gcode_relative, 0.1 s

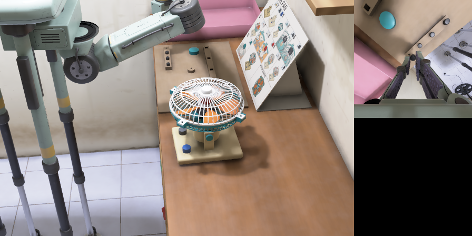R 467 429 93, 0 0 -100, -62 -78 0, 12. Base. Camera 578 -1473 1084, -3 81 -59, 100 2 -3

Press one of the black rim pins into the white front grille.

G91 G1 X3.0 Y-22.3 Z14.7 A0.1 B0.4 C-1.5 S0.3
